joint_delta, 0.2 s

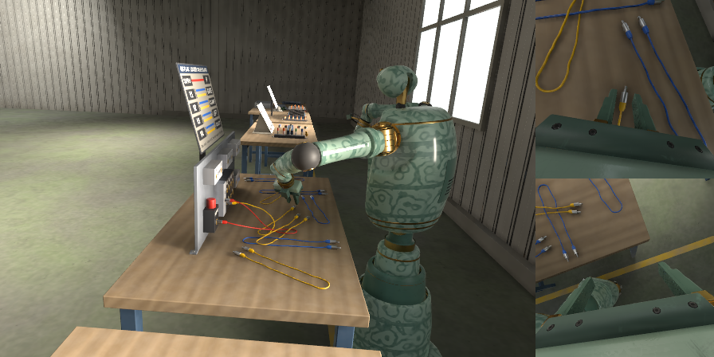R joints 8 100 5 138 111 -78 50, 387 -324 1068, 38 15 -91, 38 -93 1, 110. L joints 86 68 -104 113 119 -50 -40, 414 213 902, 6 -59 -80, -100 -10 0, 28. Torso joints 332. Base. Camera -351 1580 1429, 53 -81 -27, -83 -56 4

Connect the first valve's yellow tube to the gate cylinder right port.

R499500500500499500500500 L499490468489482539485500
